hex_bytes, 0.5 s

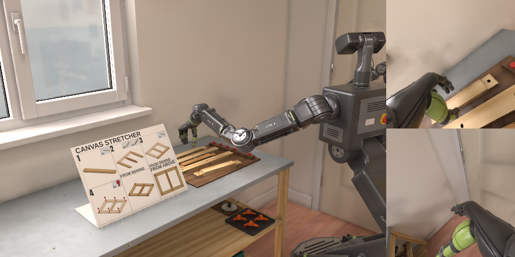R 840 424 2023, -79 61 1, 17 21 96, 96, tips 15 -12 123, 21 106 124, 4 106 125, -13 107 122, -28 104 102. L -34 634 1782, 0 100 0, 68 0 -73, 43, tips 15 -18 124, 23 -76 125, 6 -76 125, -10 -40 66, -22 -39 59. Base. Camera 712, -1 30 95, 100 2 0

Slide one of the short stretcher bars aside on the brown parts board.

8008008008008008000008008008008008008008008008008008008008008008007DB78A9D78007E481B893800800800800800800800800800800800800800800800800800800
